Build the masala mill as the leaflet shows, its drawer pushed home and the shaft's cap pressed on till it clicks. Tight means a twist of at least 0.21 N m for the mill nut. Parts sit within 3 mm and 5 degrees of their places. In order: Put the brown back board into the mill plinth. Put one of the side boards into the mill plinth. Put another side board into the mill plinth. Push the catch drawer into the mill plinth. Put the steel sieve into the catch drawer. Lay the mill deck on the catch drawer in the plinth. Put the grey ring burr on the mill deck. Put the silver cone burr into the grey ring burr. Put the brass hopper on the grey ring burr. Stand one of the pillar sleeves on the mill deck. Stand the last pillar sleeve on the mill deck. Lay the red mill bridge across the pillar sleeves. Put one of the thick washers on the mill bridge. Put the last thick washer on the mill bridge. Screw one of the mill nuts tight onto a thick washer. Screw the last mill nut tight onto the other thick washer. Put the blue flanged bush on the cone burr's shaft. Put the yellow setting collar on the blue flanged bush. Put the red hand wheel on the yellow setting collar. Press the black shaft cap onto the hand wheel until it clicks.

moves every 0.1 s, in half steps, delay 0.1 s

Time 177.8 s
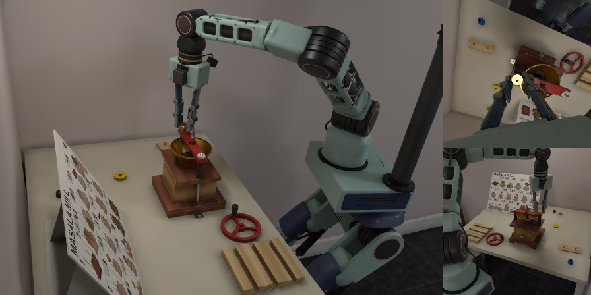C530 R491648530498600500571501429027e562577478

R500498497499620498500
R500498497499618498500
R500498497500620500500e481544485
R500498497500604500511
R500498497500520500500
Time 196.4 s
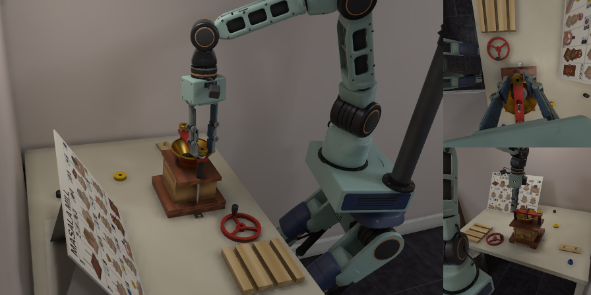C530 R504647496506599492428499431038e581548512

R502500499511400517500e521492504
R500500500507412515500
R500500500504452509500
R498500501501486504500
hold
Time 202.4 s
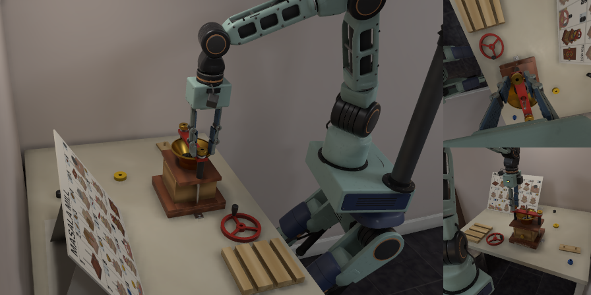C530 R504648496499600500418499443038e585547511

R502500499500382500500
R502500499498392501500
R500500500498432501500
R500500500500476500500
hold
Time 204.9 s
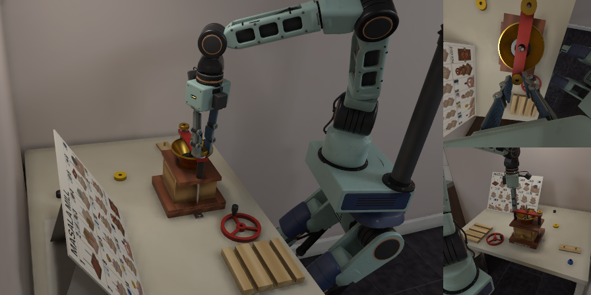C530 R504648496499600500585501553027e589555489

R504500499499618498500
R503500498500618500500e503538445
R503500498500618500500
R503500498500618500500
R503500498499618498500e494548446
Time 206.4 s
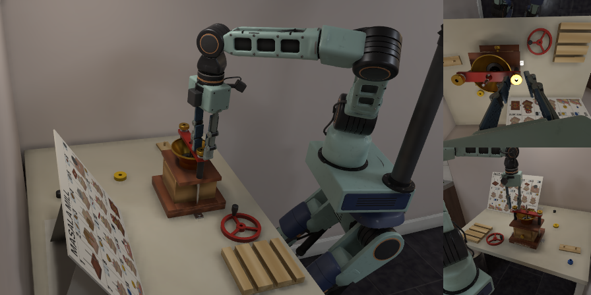C530 R504648496498600500575501434038e589567472

R501500502500382500500
R500500500500380500500
R500500500500380500500e500464550
R498500501501382502500
R500500500501380502500
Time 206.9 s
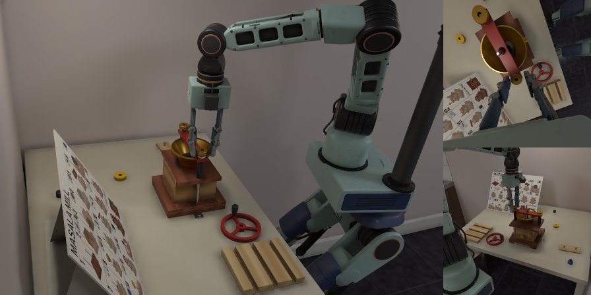C530 R504648496499600500592501538038e589556486

R501498502500380500500
R498498501500382500500e493480543
R497500500500384500500
R499500498500384500500
R500500500500382500500
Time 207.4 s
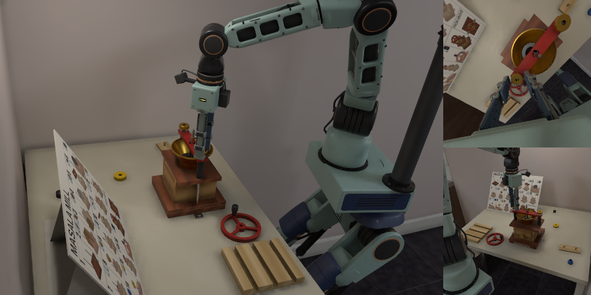C530 R504648496499600500506500600038e588551499

R500500500500382500500e496490528
R500500500500382500500
R500500500500380500500
R500500500500384500500
R499500498500382500500e496494518
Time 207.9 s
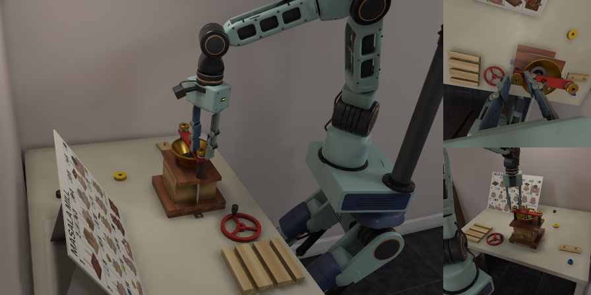C530 R504648496499600500413499549038e586548507

R500500500500382500500
R502500499500380500500
R500498500500380500500
R500500500501382502500e500498513
R500500500500382500500
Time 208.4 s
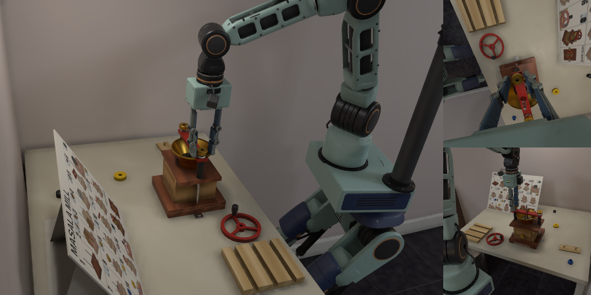C530 R504648496499600500418499443038e585547511

R502500499500384500500
R500500500500390500500
R502500499500430500500
R500500500500474500500
hold
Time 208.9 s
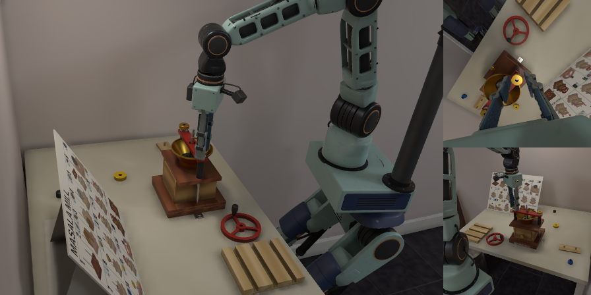C530 R504648496499600500479500402038e585547514

R500500500
R500500500500508500479
R500500500500550500500
R500502500498594501500e505502484
R499502498498616501500
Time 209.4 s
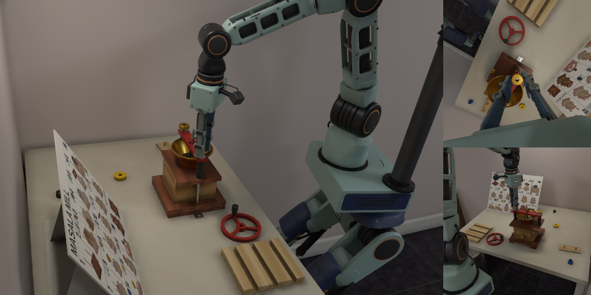C530 R504648496499600500445499416028e585547512

R499502498500618500500
R500502500499620498500
R500502500500620500500
R500500500500618500500e504506479
R500500500500620500500
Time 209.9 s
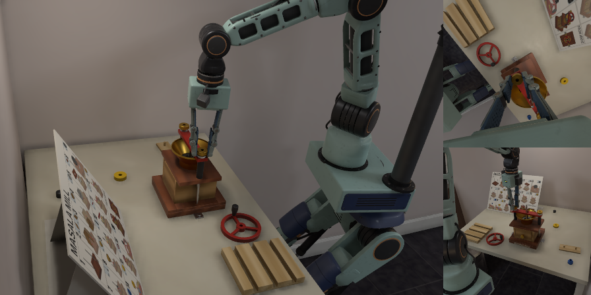C530 R504648496499600500401499512027e586548508

R501500502499618498500
R501500502499620498500e503506475
R501500502500618500500
R503500500500618500500
R503500500500618500500e506510468
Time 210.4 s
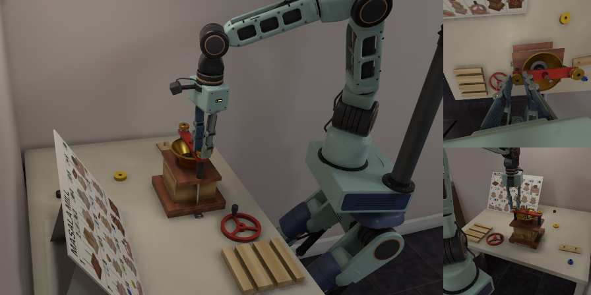C530 R503648496499600500467500594027e587549502

R503500500499618498500
R503500500499618498500
R503500500499618498500e506518458
R504500499499620498500
R504500499502620499500
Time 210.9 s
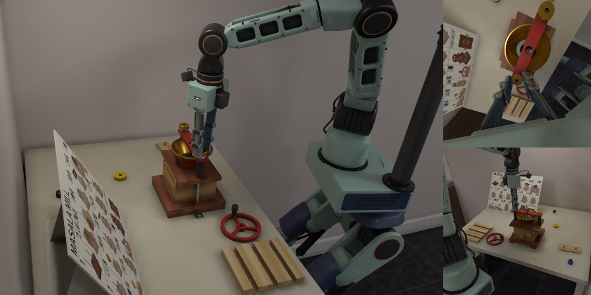C530 R504648496499600499571502571027e589554491

R504500499502618499500e504530446
R503500498499618498500
R503500498499618498500
R503500498502618499500e499542443
R503500498502618499500
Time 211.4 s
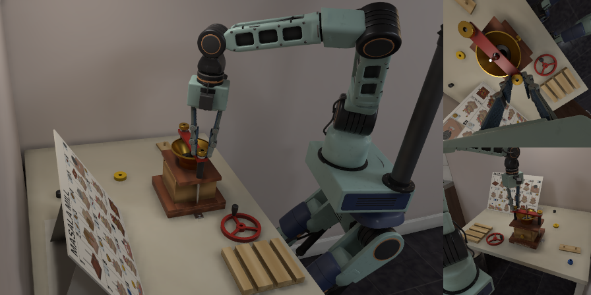C530 R504648496498600499595501468027e589562478

R503500498499618498500e495550444
R502500496499618498500
R502500496500618497500
R500500497499620498500
R500500497500604500511
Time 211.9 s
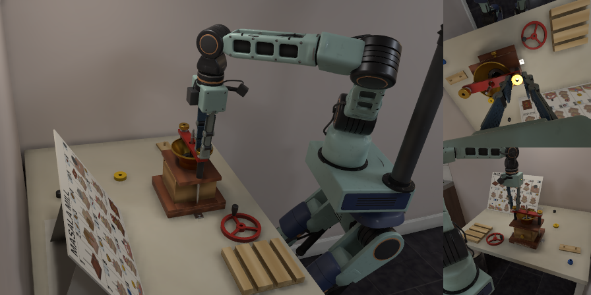C530 R504648496498600500512500401027e587575465

R500500497500520500500
R502498499500430500500e504474522
R501498502499388498500
R501500502500382500500
R500500503500380500500
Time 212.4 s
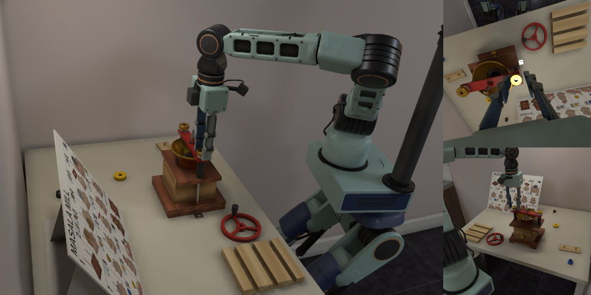C530 R504648495499600499558500419038e589569470

R501500502500380500500e504456545
R498500501501382502500
R500500500501382502500
R500500500500380500500
R500500500500382500500e498468550
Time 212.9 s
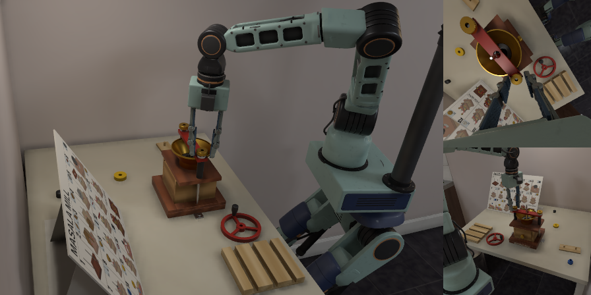C530 R504648496499600500598501518038e589558484

R500498500500384500500
R501498502500384500500
R498500501500382500500
R498500501500382500500e495484539
R499500498500382500500
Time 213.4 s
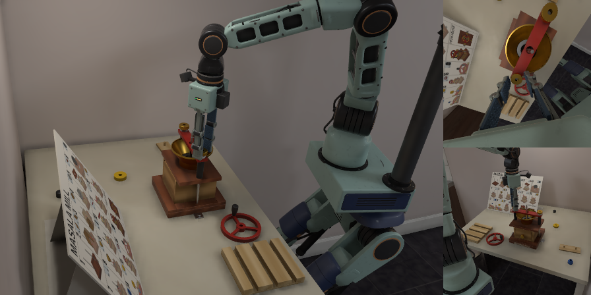C530 R504648496499600500528500596038e588551497

R500500500500382500500
R500500500500382500500e496488531
R500500500500382500500
R499500498500384500500
R500500500500384500500
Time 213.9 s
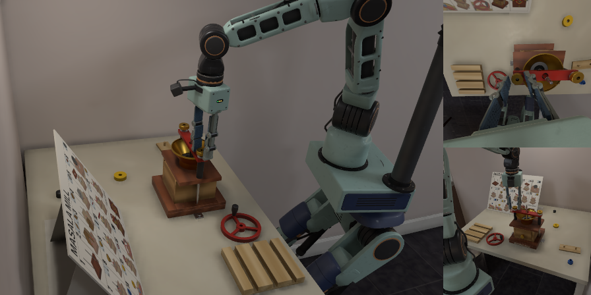C530 R504648496499600500426499567038e586549505

R500498500500382500500e499496518
R500500500500380500500
R499500498500382500500
R500500500500382500500
R500500500500382500500
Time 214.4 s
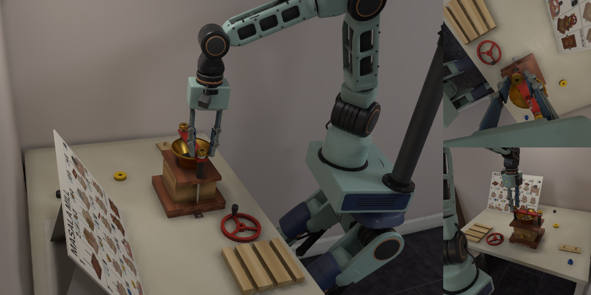C530 R504648496499600500407499463038e585547511

R502500499500382500500e500496510
R500500500500382500500
R502500499500390500500
R500500500498432501500
R500500500498476501500
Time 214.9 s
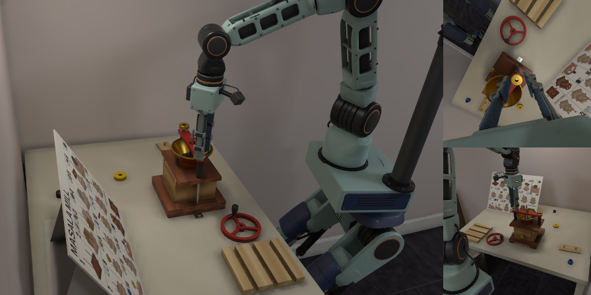C530 R504648496499600500477499403038e585547514

R502500499500496500500
hold
R500500500500508500479
R498500501500550500500
R500500500500596500500
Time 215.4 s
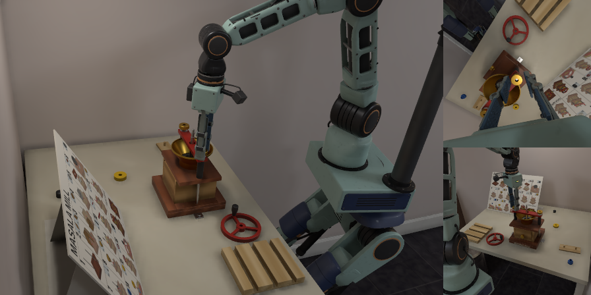C530 R504648496498600500465499406030e585547513

R500500500500616500500e504504482
R500500500500618500500
R500500500500620500500
R500500500500618500500
R500500500500618500500e504504479
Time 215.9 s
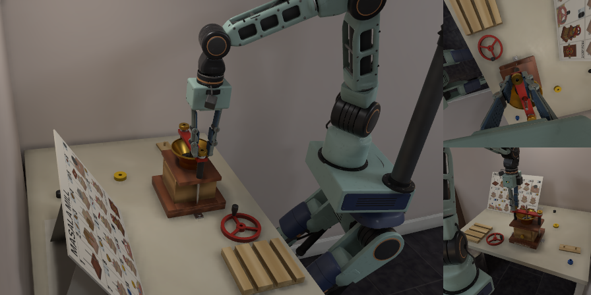C530 R504648496499600500401499489028e586548509

R500500500500620500500
R500500500498618501500
R501500502498618501500e506506478
R501500502500618500500
R501500502499620498500
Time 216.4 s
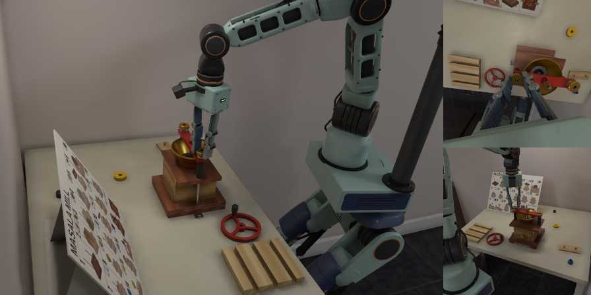C530 R504648496499600500447499585028e587549503

R503500500499618498500e506510468
R503500500500618500500
R503500500500620500500
R503500500499620498500e506518458
R503500500499618498500
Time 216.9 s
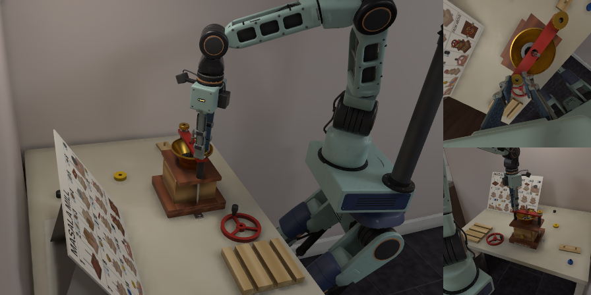C530 R504648496499600499553501585028e589552494

R504500499499620498500
R504500499500618500500
R503498498500620500500e505534444
R503498498499618498500
R503498498499620498500
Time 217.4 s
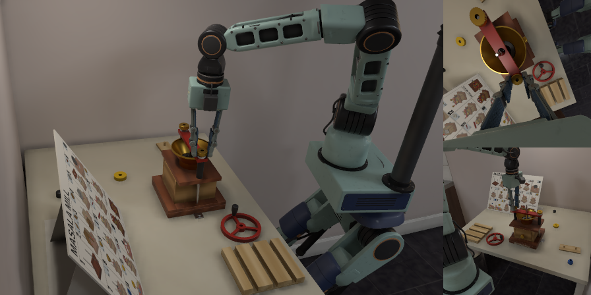C530 R504648496498600499599502490028e590560481

R503498498500620497500
R503498498500618497500e495550444
R502498496499618498500
R502498496500614500500
R503498498502586499500
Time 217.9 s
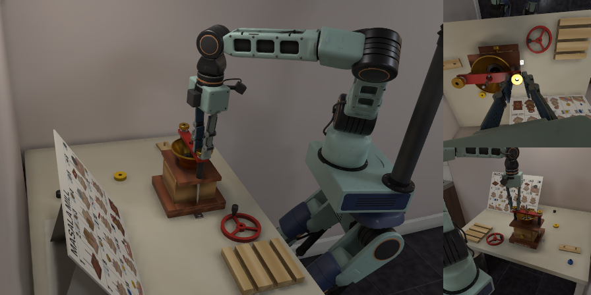C530 R504649496498600500536500407027e588572467

R503498498499558498500
R502498499500474500500
hold
hold
hold
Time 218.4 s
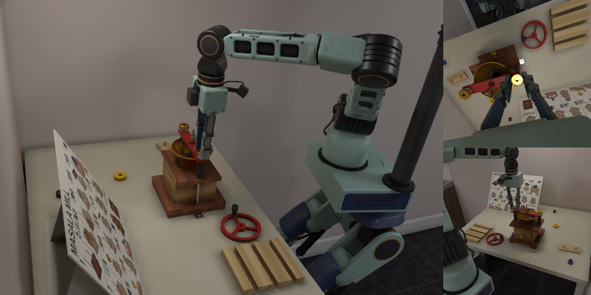C530 R504649496498600500533501406027e588572467

hold
R499498498500496500511
hold
hold
R501502502
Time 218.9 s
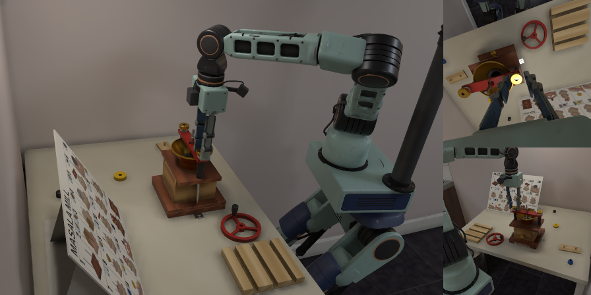C530 R504648496498600500535501406038e588572467

R501500502499474498500
R502498499499426498500e499472528
R500496500499394498500
R500498500500382500500
R501498502500380500500
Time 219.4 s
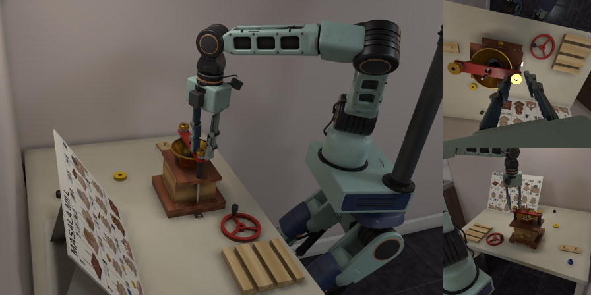C530 R504648496499600499587500450038e589564476

R500500500500380500500e502462549
R498500501501382502500
R500500500501384502500
R501498502500382500500
R498498501500382500500e494476545
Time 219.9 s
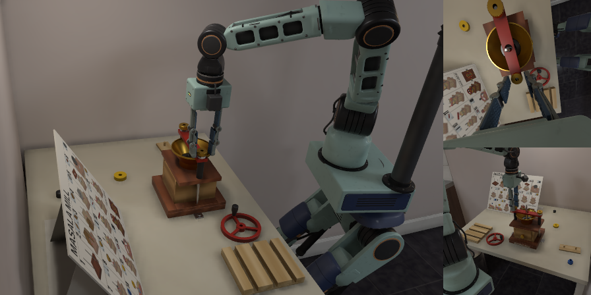C530 R504648496499600500583501556038e589555490

R497500500500408500479
R500500500500456500500
R500500500500488500500
hold
hold
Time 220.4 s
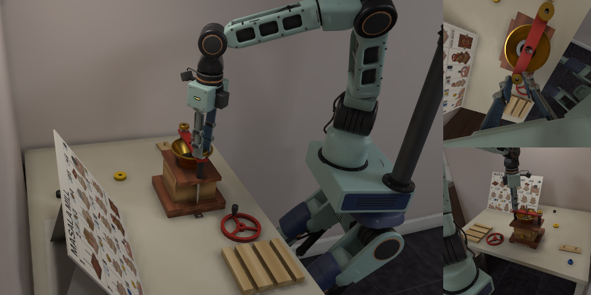C530 R504648496499600500552500585028e588552494

hold
R502500499500516500500
R502500499500542500500
R502500499500562500500
R500502500500568500500e501516469
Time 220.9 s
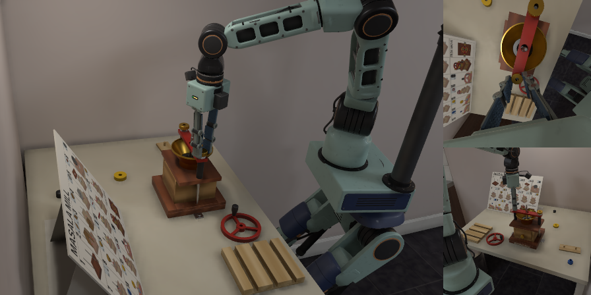C530 R504648496499600500572500569028e589554492

R498502501500570500500
R500502500500568500500
R500500500500566500500
R500500500500566500500
R500500500500570500500e500524467
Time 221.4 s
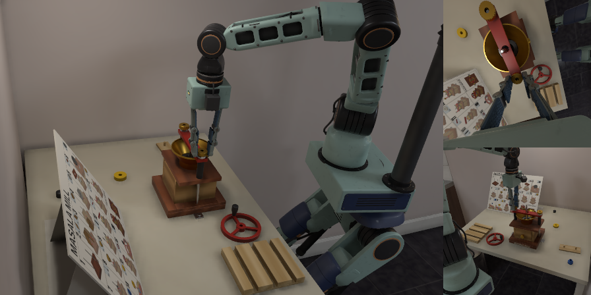C530 R504648496499600500599501513029e589558484

R502502499500570500500
R502502499500554500500
hold
R501500502499506498500
hold
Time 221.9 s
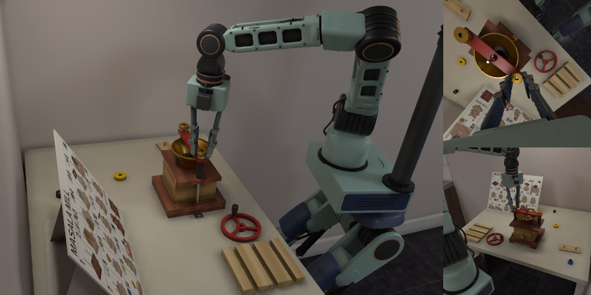C530 R504648495499600500597501477027e589561479

hold
R501500502500502500513
hold
hold
hold
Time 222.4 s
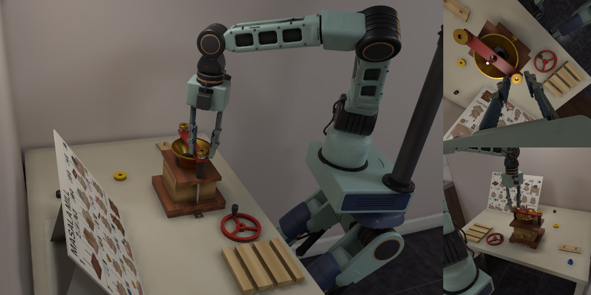C530 R504648496499600499597501476040e589561479

hold
hold
R500476500
R501452504502496499500
R497434522504482495500
R494434545507464490500
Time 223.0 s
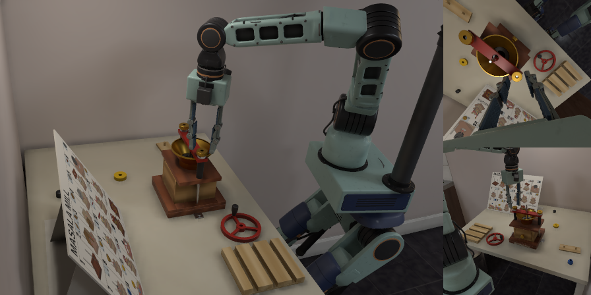C530 R504641497500600500598500479040e589559482

R491456570509444483500e456492531
R491486590509428476500e440500531
R488504600508420471500e431508532
R487510605504418469500e431512532
R489518601503420468500
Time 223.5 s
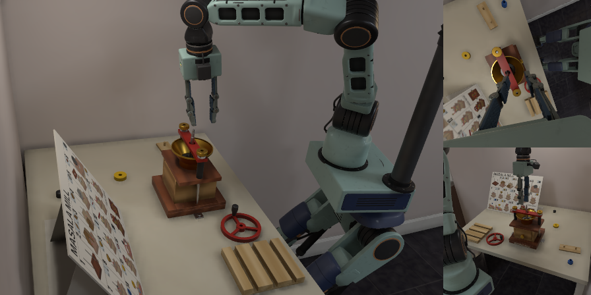C530 R502634519516598513591480537040e574559492

R489526601500420464500
R488532600496424462500
R488536597494428462500
R491550590492432463500
R491566587489436463500
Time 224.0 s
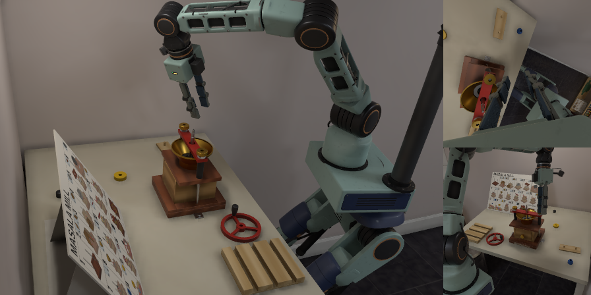C530 R499642546535590528534461585040e556566501

R490580588487438460500e431554525
R489588594484436457500
R488590593483436455500
R489586591480440455500
R491578580481450459500
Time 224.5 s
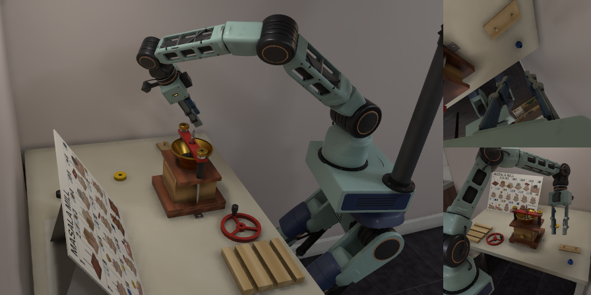C530 R497665571549577540466475591040e537584512

R492570569482458463500
R495562549488468474500
R496558531492480483500
R498546514497490492500
R499534506
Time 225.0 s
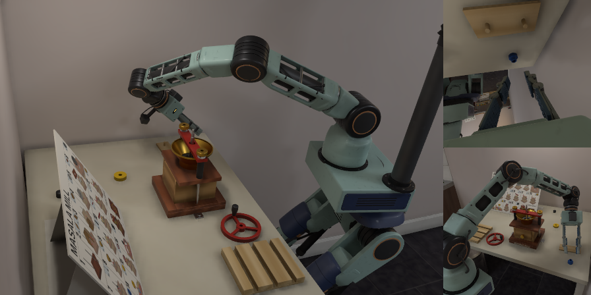C530 R496683585557568546437500578040e528598520

R500516500
hold
hold
hold
hold
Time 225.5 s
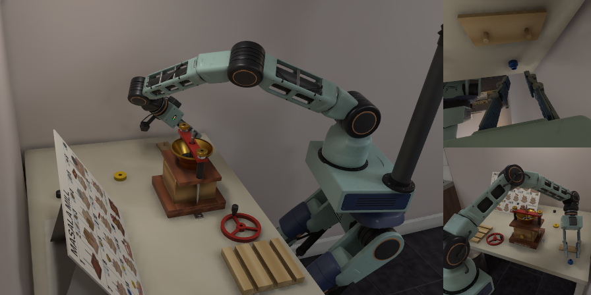C530 R496686585556568547436500577040e528599520

R502520499
R500540497e492526493
R500542497
R499532498
R500518500
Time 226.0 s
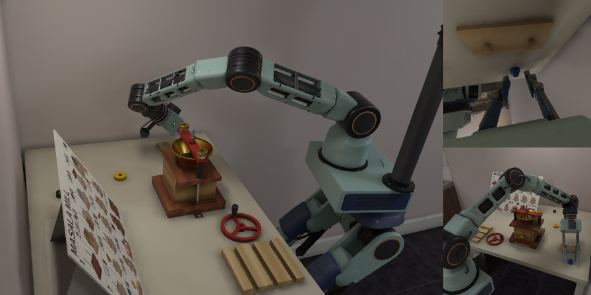C530 R496693585556568547436500577040e526604519

hold
hold
R500498500500500500472
hold
hold
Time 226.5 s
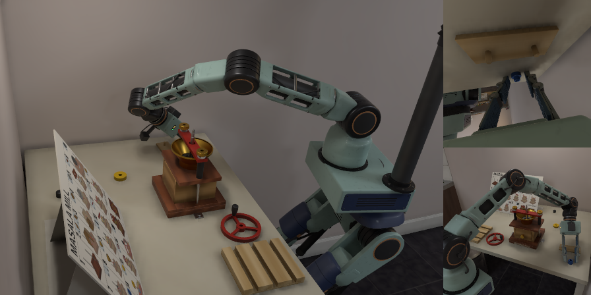C530 R496694585556568547436500577037e526604519

hold
hold
hold
hold
hold
R500480500498500501500
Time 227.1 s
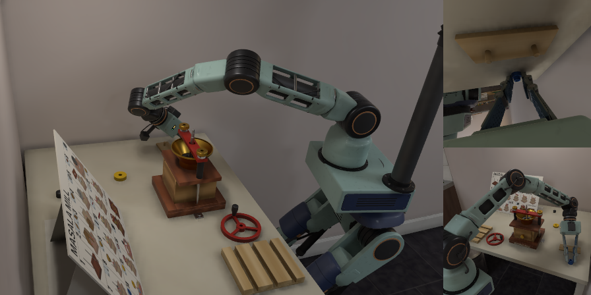C530 R496694585556568547436500577023e526604519

R502458499496500505500
R507446490481500522500
R511446482468500540500
R517458477456500554500
R518478471448500560500
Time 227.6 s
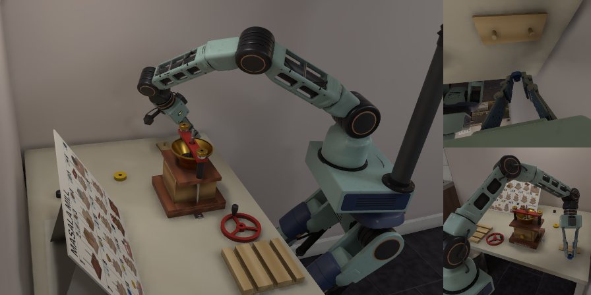C530 R497683582539585534436499577023e540576523

R519488468445502562500
R519490468443502561500e611406589
R515494471447500558500
R514498472451500558500
R513508475453500554500
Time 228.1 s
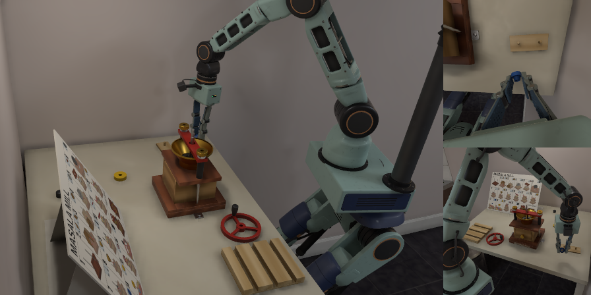C530 R502680574484598488437499577023e568553545

R515520476453500554500
R511530482460500546500e504528598
R506540488471502535500
R501542492483500521500
R500534497
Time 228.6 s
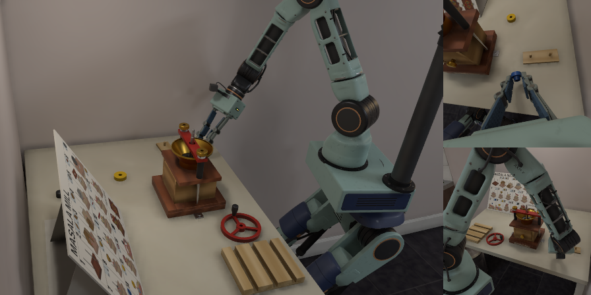C530 R506688569448575460438499578023e570559568

R500522500
R500510500
hold
hold
hold
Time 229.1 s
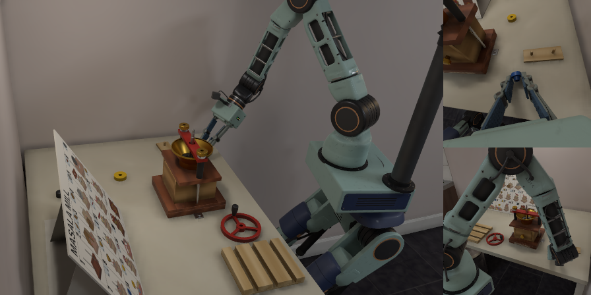C530 R506692569447573458437499578023e569561570

hold
R500510500
R500520500
R498516501
hold
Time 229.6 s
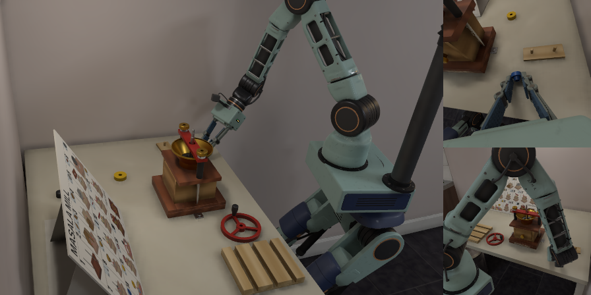C530 R505695569447573458437499578023e568563572

hold
hold
R500500500500502500512
hold
hold
hold
